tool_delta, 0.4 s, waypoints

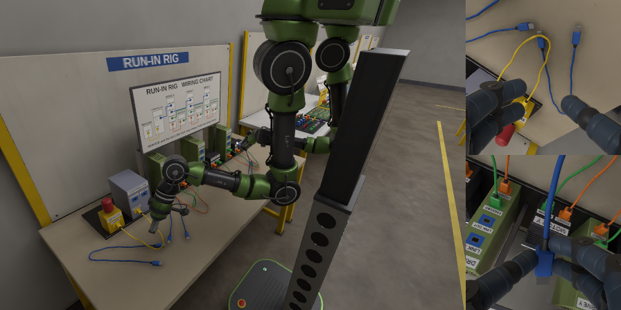R 80 613 1180, -53 72 44, -26 35 -90, 9, tips 0 -13 145, 12 13 146, -12 13 147. L -228 600 566, -28 91 31, -19 27 -95, 30, tips 0 24 145, 12 -23 146, -12 -23 147. Base. Camera 843, 2 50 87, 100 -5 0

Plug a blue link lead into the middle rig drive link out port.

R502501500499502500491t500512496i500492497m500488496 L500500500500500500499t500499500i500500500m500501500 B500500500
